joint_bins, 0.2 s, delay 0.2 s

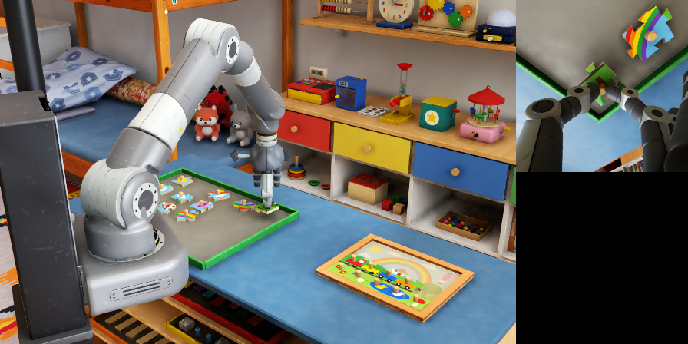R joints -34 49 9 83 -24 56 -35, 549 420 62, 0 0 -100, 42 91 0, 6, tips 0 -15 175, 30 110 168, 0 14 177, -30 110 169. Torso joints 741. Base. Camera -130 -1078 845, 37 84 -39, 91 -40 -2

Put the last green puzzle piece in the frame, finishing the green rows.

128 128 128 128 128 128 128 0 128 128 128 128 129 127 128 128 128 128 125 130 128 128 128 128
